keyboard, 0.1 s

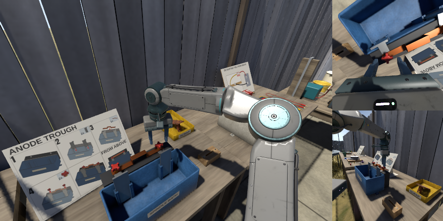R -33 469 504, 0 100 0, -97 0 -23, 54. Base. Camera 657, 0 53 85, 100 0 0

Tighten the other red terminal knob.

-
